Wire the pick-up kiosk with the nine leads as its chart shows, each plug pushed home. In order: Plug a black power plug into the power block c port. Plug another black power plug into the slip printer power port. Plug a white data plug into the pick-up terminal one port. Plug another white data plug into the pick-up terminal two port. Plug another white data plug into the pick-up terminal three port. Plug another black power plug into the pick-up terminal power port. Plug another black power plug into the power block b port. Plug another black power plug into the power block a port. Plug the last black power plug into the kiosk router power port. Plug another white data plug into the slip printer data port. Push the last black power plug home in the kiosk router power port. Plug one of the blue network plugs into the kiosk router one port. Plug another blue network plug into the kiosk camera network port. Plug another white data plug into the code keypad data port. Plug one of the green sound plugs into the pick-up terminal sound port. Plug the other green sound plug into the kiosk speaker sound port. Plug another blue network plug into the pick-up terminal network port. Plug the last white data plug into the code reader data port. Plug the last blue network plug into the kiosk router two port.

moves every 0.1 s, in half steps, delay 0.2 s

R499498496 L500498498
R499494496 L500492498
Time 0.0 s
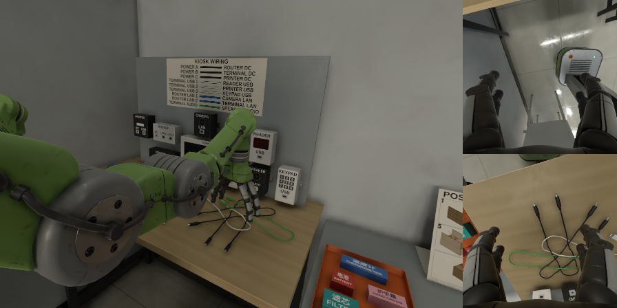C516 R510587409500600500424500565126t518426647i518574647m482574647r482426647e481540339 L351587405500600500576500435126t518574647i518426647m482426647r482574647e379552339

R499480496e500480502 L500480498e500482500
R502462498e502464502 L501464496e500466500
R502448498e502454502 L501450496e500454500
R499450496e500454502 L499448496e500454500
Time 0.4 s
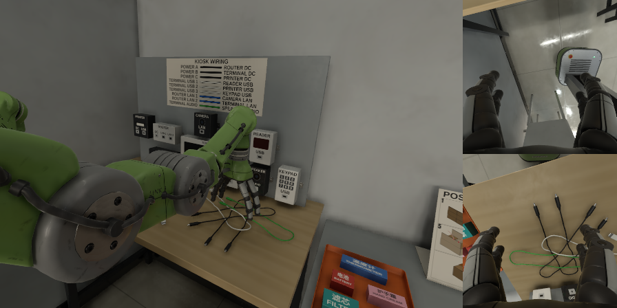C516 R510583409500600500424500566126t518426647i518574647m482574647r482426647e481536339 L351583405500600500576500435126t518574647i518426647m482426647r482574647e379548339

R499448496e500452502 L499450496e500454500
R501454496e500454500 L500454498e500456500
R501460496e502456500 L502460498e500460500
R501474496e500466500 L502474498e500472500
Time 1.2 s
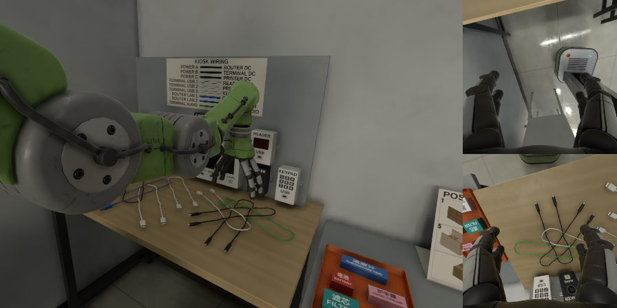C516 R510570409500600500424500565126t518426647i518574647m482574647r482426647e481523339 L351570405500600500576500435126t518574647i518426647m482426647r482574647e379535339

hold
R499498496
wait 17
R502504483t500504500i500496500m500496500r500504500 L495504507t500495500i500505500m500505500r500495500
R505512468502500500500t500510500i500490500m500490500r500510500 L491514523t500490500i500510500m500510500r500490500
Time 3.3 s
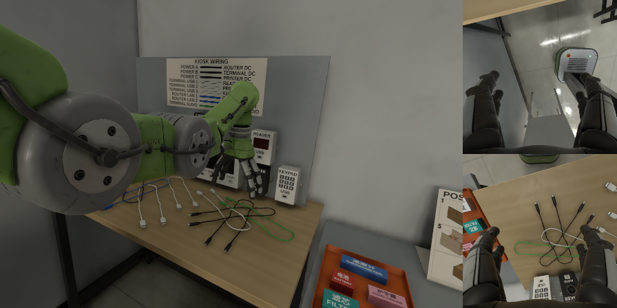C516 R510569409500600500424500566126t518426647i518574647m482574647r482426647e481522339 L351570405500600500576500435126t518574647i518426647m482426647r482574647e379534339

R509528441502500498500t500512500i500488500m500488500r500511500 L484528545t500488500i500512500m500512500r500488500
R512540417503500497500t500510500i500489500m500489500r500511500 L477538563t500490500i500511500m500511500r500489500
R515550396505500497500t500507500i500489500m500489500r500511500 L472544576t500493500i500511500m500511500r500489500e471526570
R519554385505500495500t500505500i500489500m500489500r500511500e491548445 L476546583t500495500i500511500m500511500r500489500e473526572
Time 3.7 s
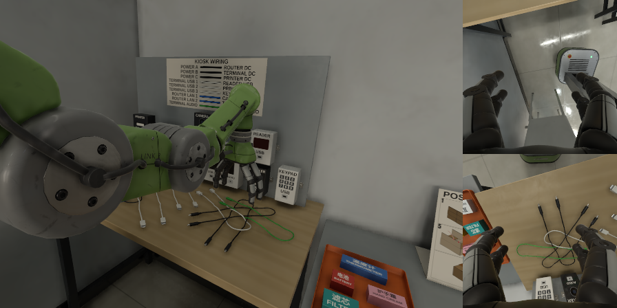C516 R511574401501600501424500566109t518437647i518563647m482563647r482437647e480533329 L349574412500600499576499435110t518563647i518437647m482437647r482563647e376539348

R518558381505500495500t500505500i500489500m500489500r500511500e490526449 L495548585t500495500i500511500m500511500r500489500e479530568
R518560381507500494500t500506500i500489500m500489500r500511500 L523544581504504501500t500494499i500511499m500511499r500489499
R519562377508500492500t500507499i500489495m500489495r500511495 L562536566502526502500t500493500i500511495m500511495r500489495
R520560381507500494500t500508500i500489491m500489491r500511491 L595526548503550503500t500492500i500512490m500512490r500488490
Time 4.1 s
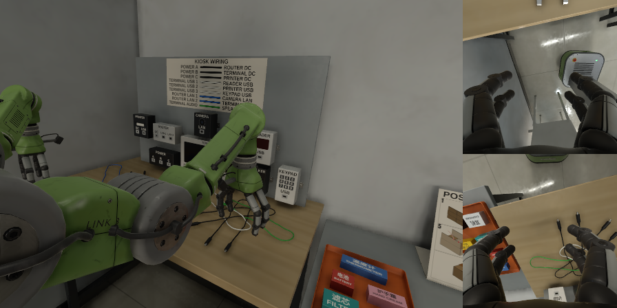C516 R515585378504600505424500565089t518444647i518550647m482550647r482450647e474545307 L346585430501600498576498434089t518555647i518450647m482450647r482550647e371544362

R518552391503500497500t500509499i500488485m500488485r500512485 L618518531503570503500t500491499i500513485m500513485r500487485
R515546404502500498500t500509496i500489488m500489488r500511488 L623514519503584503500t500491495i500511488m500511488r500489488
R511534430501500496500t500509492i500489492m500489492r500511492 L617512510500590502500t500491492i500511493m500511493r500490493
R507522457t500509489i500490497m500490497r500511497 L606510507500592502500t500491489i500510498m500510498r500490498
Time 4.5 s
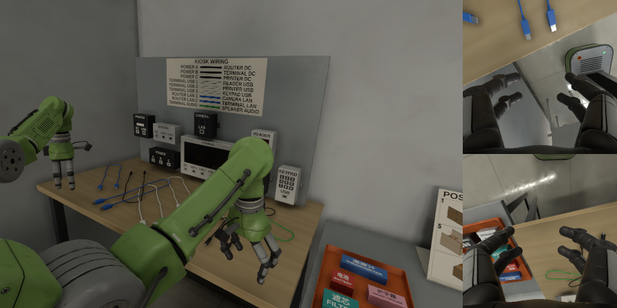C516 R518596355508599510424499565063t518455646i518534636m482534636r482466636e466554288 L366590439498600498545500411062t518545646i518467635m482467635r482533635e377545366

R503510479t500512488i500494499m500494499r500506499e494506491 L597510504501592504500t500488489i500505500m500505500r500495500e529492493
Rt500510492i500495500m500495500r500505500 L590510498501590504500t500490492i500505500m500505500r500495500
Rt500508495i500497500m500497500r500503500 L586508491502590502500t500492496r500497500
Rt500506499i500497500m500497500 L583508479502590502500t500493498
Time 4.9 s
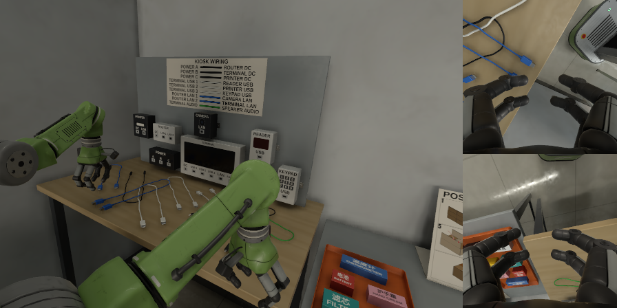C516 R520601347509599511424500565037t518470632i518524631m482524631r482476631e464556284 L390593441494600501472499404037t518530632i518476631m482476631r482524631e383544365

Rt500505500 L579508470502590502500t500496499i500502499m500502499r500498499
Rt500504500 L575508462502590502500t500492497i500510496m500510496r500490496
Rt500505498i500496498m500496498r500504498 L570508455504590501500t500497500i500501500m500501500r500499500
Rt500502500i500500501m500500501r500501500 L567508452504590501500t500496499i500506498m500506498r500494498
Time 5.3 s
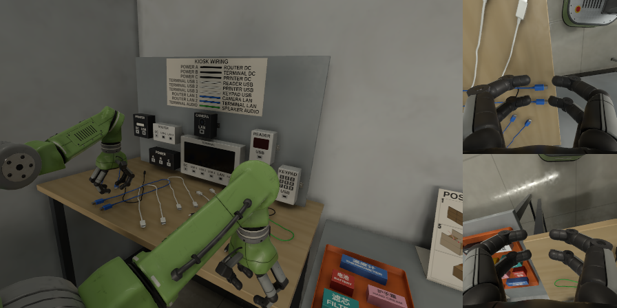C516 R520601347509599510424500565029t518476631i518521631m482521631r482479631e464556284 L405595437494600506424499435028t518523630i518479630m482479630r482521630e387545359

Rt500502499i500497499m500497499r500504499 L568508449504590499500t500501501i500495502m500495502r500505502
Rt500500501i500502501m500502501r500498501 L572510449504590499500t500501501
L578512447504590499500
Rr500498501 L584512446504588499500
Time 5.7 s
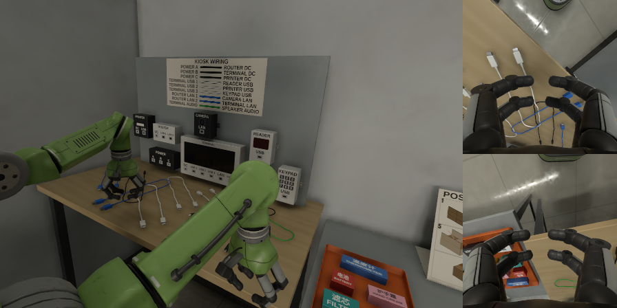C516 R520601347509599510424500565024t518479630i518519630m482519630r482481630e464556284 L420597427499599511400500496022t518520630i518482629m482482629r482518629e387547351

L583510448502576498500
L576508454502562498500
L556506467502540498500
L534504478500522498500
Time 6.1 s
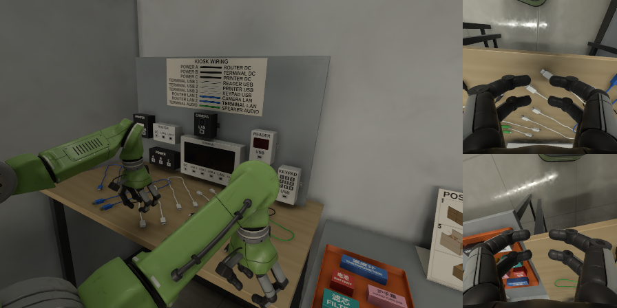C516 R520601347509599510424500565026t518479631i518521631m482521631r482479631e464556284 L440600415507599512418499557026t518521631i518479630m482479630r482521630e388547348

L514502489500510498500
hold
hold
hold
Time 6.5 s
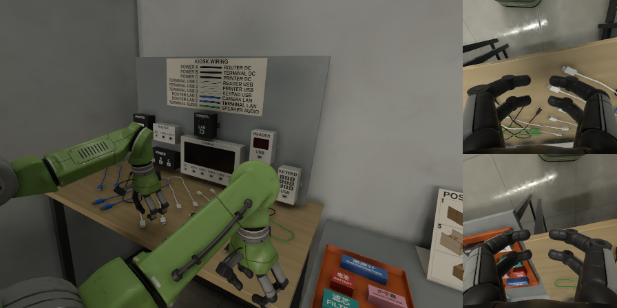C516 R520601347509599510424500565026t518479631i518521631m482521631r482479631e464556284 L444600412509599511425499566026t518521631i518479630m482479630r482521630e388548347

hold
L500498498
R498498498
hold
L498498498
hold
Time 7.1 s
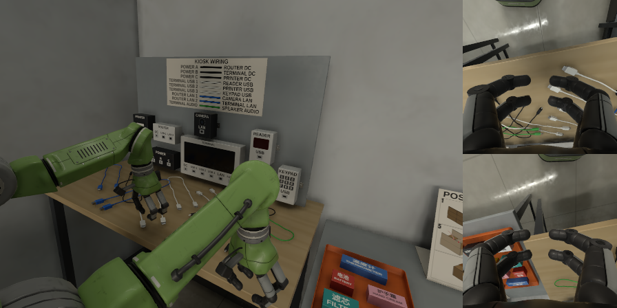C516 R520601347509599511424500565026t518479631i518521631m482521631r482479631e464556284 L444600412509599511425500566026t518521631i518479630m482479630r482521630e388548347

hold
R500498498
B505503502
B513509505
B522515509
B530521513
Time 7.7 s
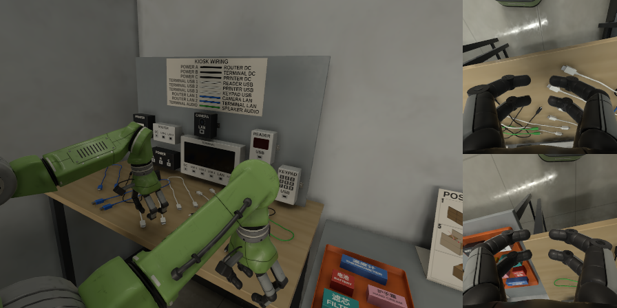C516 R520600349509599511424500565026t518479631i518521631m482521631r482479631e464556287 L444600414509599512424499565026t518521631i518479630m482479630r482521630e388548350

R498502511 B539527517
B546532520
B551535522
B553537523
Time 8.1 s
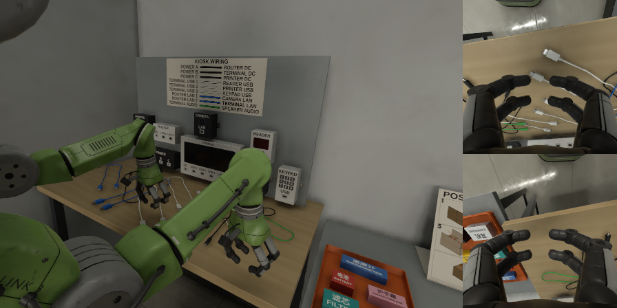C516 R518600373509599511421500561026t518479631i518521631m482521631r482479631e466556308 L440600435509599512421499561026t518521631i518479630m482479630r482521630e387548368

B555539524
B556540524
B555539524
B552537523
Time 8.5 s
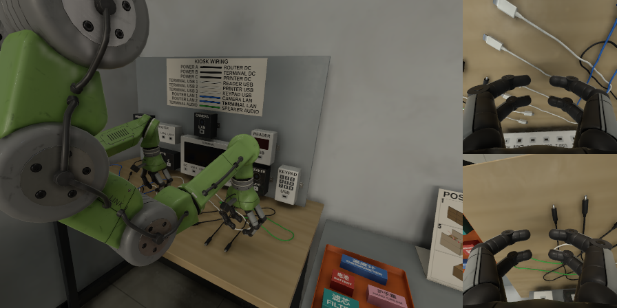C516 R515601410508599512417500556026t518479631i518521631m482521631r482479631e467556341 L432600466508599512417500556026t518521631i518479630m482479630r482521630e385548395

B548534521
B543530518
B537525515
B528519512
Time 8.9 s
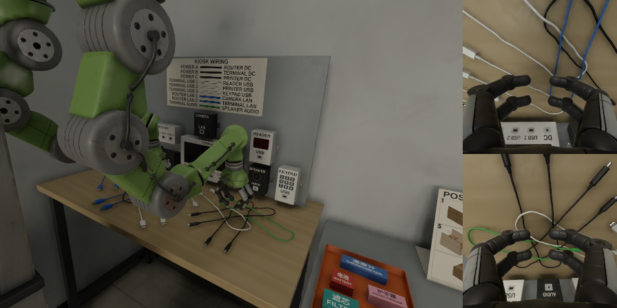C516 R509601445507599512413500550026t518479631i518521631m482521631r482479631e466556369 L422601495507599512414500550026t518521631i518479630m482479630r482521630e380548418

B519513508
B510506504
hold
hold
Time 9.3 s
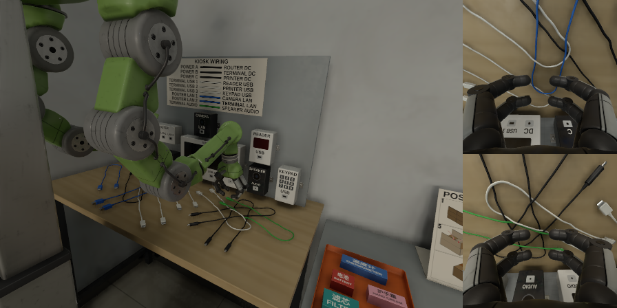C516 R506601455507599512412501548026t518479631i518521631m482521631r482479631e465556381 L419601504507599512413500548026t518521631i518479630m482479630r482521630e378548428

hold
hold
hold
hold
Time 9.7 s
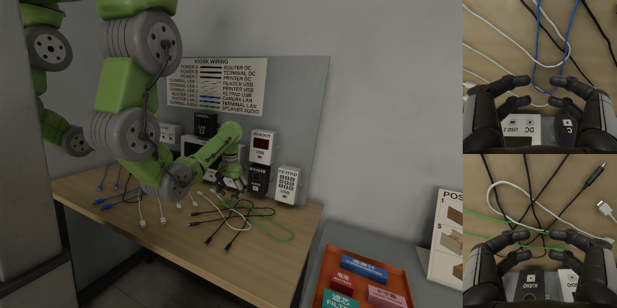C516 R507600454507599512412500548026t518479631i518521631m482521631r482479631e466556382 L420600503507599513413500548026t518521631i518479630m482479630r482521630e378548428

hold
hold
hold
hold
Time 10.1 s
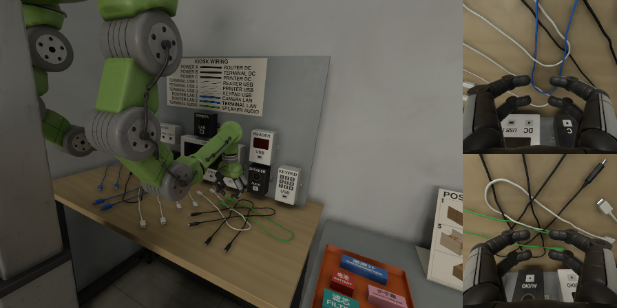C516 R507601455507599512412500548026t518479631i518521631m482521631r482479631e466556382 L419600504507599513413500548026t518521631i518479630m482479630r482521630e378548428

L493500506500496500500t500498500i500503500m500503500r500497500
L484504518498490500500t500496499i500504499m500504499r500496499
L469506536498478500500t500498500i500502500m500502500r500498500
L457508553496464501500t500497499i500503499m500503499r500497499
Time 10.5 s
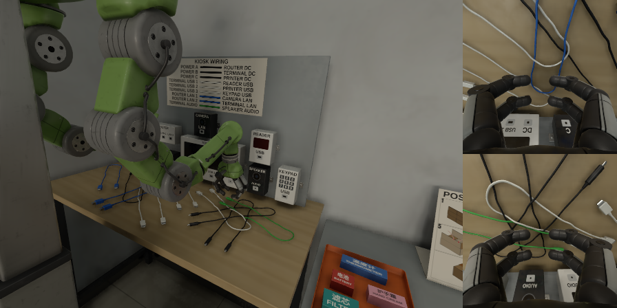C516 R507601455507599512412500548026t518479631i518521631m482521631r482479631e466556382 L418601505506599512411500546022t518519630i518481630m482481630r482519630e379548429

L446510568494446501500t500501501i500500501m500500501r500500501
L438510578494432501500
L434512581494426501500
L434512581494432499500
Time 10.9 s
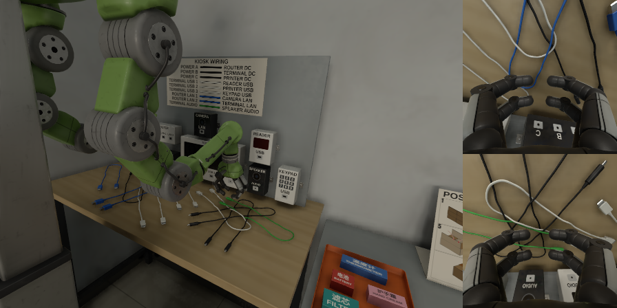C516 R507601455507599512412500548026t518479631i518521631m482521631r482479631e466556382 L407603519501600509401500511020t518518631i518482631m482482631r482518631e380547440

L441512573496448499500
L448514561498468500500
L458520549500484500500
L465526537
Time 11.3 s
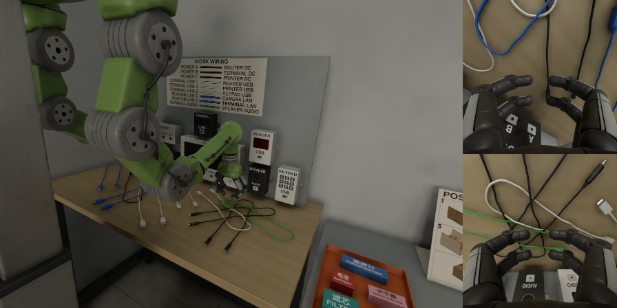C516 R507601455507599512412500548026t518479631i518521631m482521631r482479631e466556382 L394607536499600504404500471021t518519631i518482631m482482631r482518631e380544456

L478528521
L491524506
L500514498
L502504498
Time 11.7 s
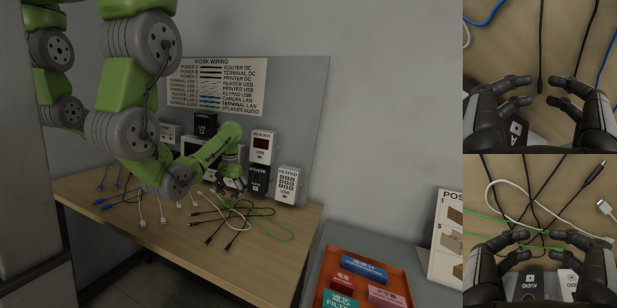C516 R507601455507599512412500548026t518479631i518521631m482521631r482479631e465556381 L390612540499600504405500470021t518519631i518482631m482482631r482518631e379544461

hold
hold
L501510496
L503522493
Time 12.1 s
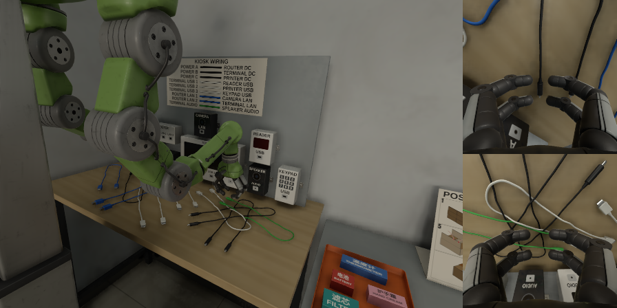C516 R507601455507599512412500548026t518479631i518521631m482521631r482479631e465556381 L390613540499600505405500470021t518519631i518482631m482482631r482518631e379545461

L502532491
L501534494
L499530496
L500522498
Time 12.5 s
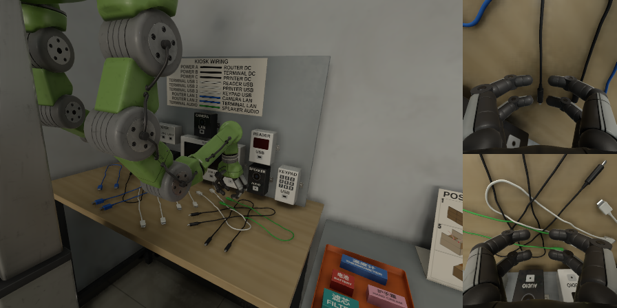C516 R507601455507599512412500548026t518479631i518521631m482521631r482479631e465556382 L390620539499600505405500470021t518519631i518482631m482482631r482518631e379546460

L500510498
hold
Lt500497500i500503500m500503500r500497500
Lt500495500i500505500m500505500r500495500
Lm500505500r500495500
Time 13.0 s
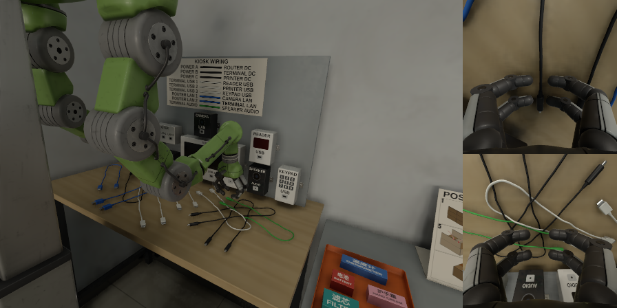C516 R507601455507599512412500548026t518479631i518521631m482521631r482479631e465556382 L390622539499600505405500470020t518518631i518482631m482482631r482518631e379547461

Lt500497500i500505500m500506499r500495499
Lt500497501i500504501m500506500r500495500
Li500504501m500505500r500495500
Lt500497501i500505501m500500499r500500499
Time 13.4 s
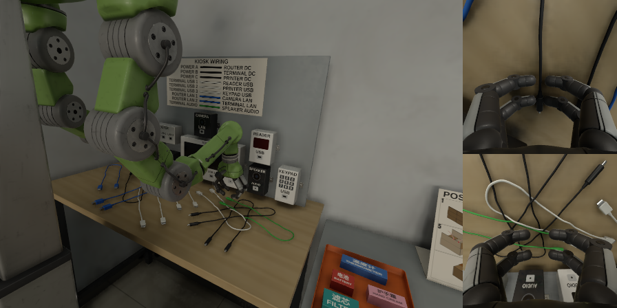C516 R507601455507599512412500548026t518479631i518521631m482521631r482479631e466556382 L390622539499600505405500470009t518513630i518488630m482488631r482513631e379547461

Lt500496500i500505500m500499499r500500499
Lt500496500i500505500
Lt500496500i500505500
Lt500496500i500505500
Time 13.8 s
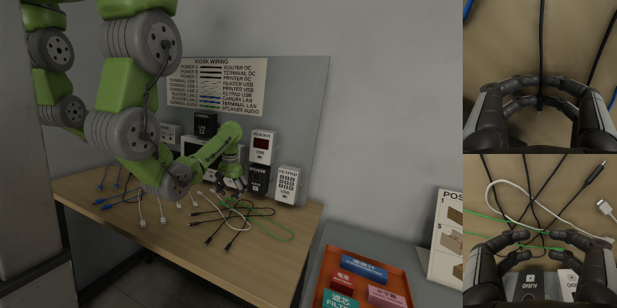C516 R507601455507599512412500548026t518479631i518521631m482521631r482479631e466556382 L390622539499600505405500470001t518510631i518492631m482487631r482513631e379547461

L499504496t500496500i500503500
Lt500493495i500513492m500513493r500487493
Lt500485488i500524481m500524483r500476483
Lt500479482i500531471m500531475r500470475
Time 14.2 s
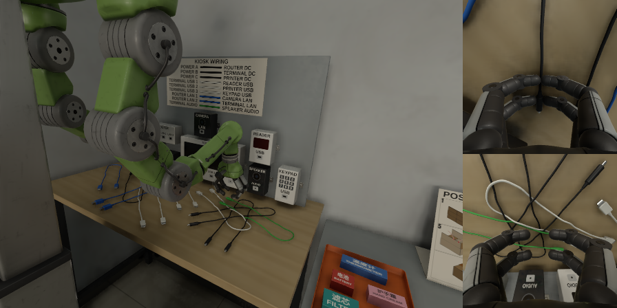C516 R507600455507599512412500548026t518479631i518521631m482521631r482479631e466556382 L390622539499600505405501470000t518508631i518493632m482488630r482512630e379547461

Li500530473
Lm500529476r500471476
Lt500481485i500528475
hold
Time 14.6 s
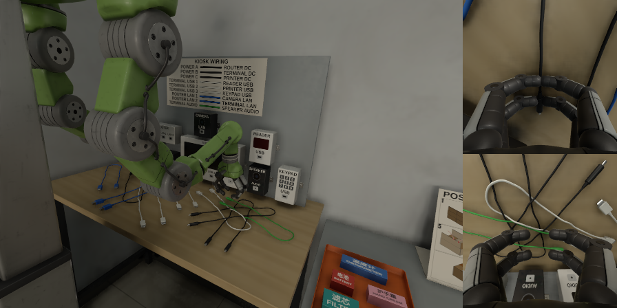C516 R507601455507599512412500548026t518479631i518521631m482521631r482479631e466556382 L390622539499600505405500470000t519506629i518496629m482490629r482511629e379547461

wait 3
L500498498
L500490498
L500478498
L500464498
L500456498
L500456498
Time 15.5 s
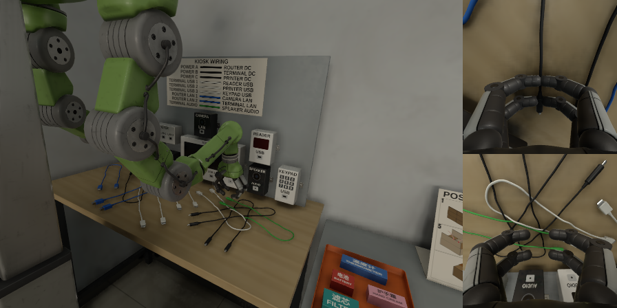C516 R507601455507599512412500548026t518479631i518521631m482521631r482479631e465556382 L390619539499600505405500470000t519506629i518495629m482490629r482511629e379546460

L500462498
L502478498
hold
hold
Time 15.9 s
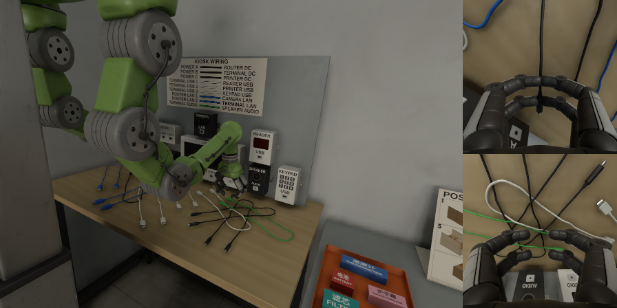C516 R507600455507599512412500548026t518479631i518521631m482521631r482479631e465556382 L390611539499600506405501470000t519506629i518495629m482490629r482511629e379545459

hold
hold
L506496492500508500500
L515496484498520500500
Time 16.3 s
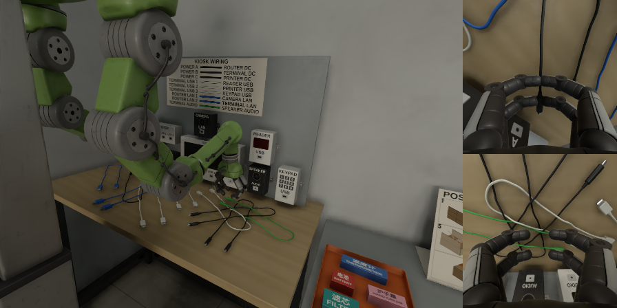C516 R507601455507599512412500548026t518479631i518521631m482521631r482479631e465556382 L390611539499600505405500470000t519506629i518495629m482490629r482511629e379545459

L525496476498540500500
Re500502502 L531494472498558500500e509492486
L535494472496572501500
L537494475496576501500
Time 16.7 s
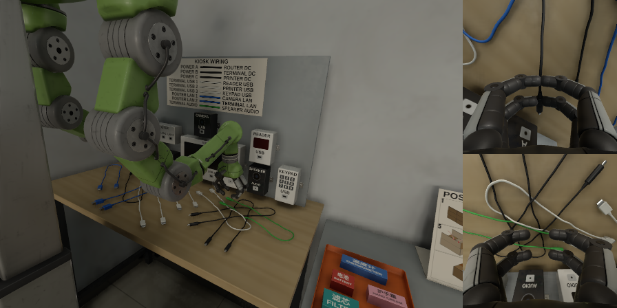C516 R507601455507599512412500548026t518479631i518521631m482521631r482479631e465556382 L394611536500600504400500490000t519506629i518495629m482490629r482511629e380545457

L547494479496568501500
L553494488496554501500
L553496506498532498500
L548498522
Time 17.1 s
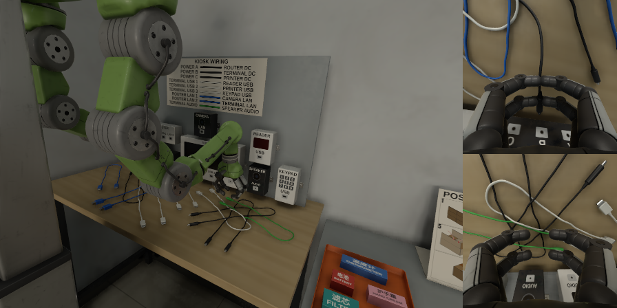C516 R507601455507599512412500548026t518479631i518521631m482521631r482479631e466556382 L403609531500600502408500540000t519506629i518495629m482490629r482511629e383543456

L533498527
L517500523
L507498511
hold
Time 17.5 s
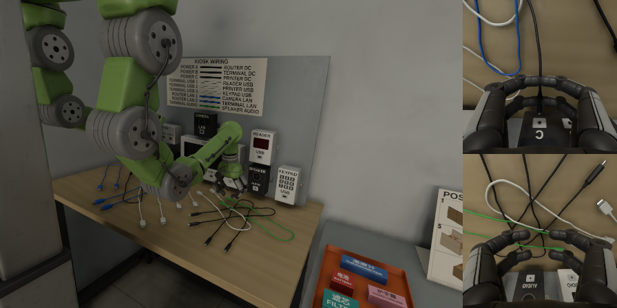C516 R507601455507599512412500548026t518479631i518521631m482521631r482479631e466556382 L412610536501600501413500548000t519506629i518495630m482490629r482511629e387540463

hold
hold
hold
hold
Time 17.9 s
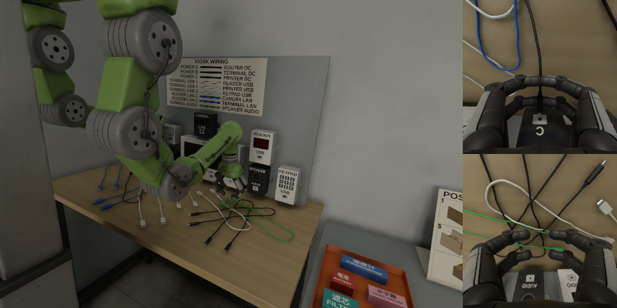C516 R507600455507599512412500548026t518479631i518521631m482521631r482479631e465556381 L412610536501600501412501548000t519506629i518495630m482490629r482511629e387540463

L501502506
L503502512
L505500511
L504498509
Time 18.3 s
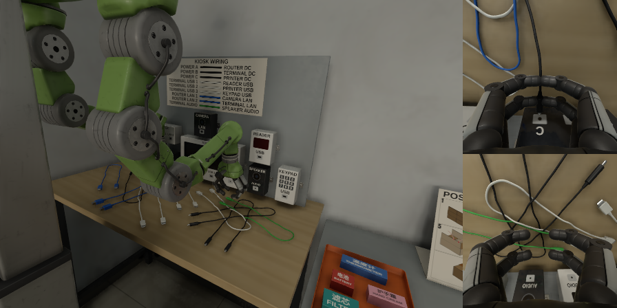C516 R507601455507599512412500548026t518479631i518521631m482521631r482479631e466556382 L413610538501600501412501548000t519506629i518495630m482490629r482511629e388539464

L504498507
L504496507502500502500
L505498505502500500500
L504498507504500499500
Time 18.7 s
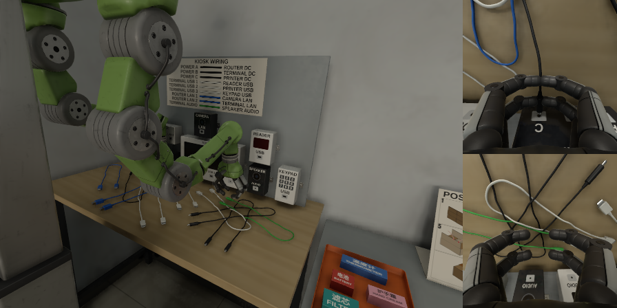C516 R507601455507599512412500548026t518479631i518521631m482521631r482479631e465556381 L414610540501600501412500548000t519506629i518495630m482490629r482511629e389538467

L504498509505500497500
L507496511505500497500i500529474
L507496513
L507494515
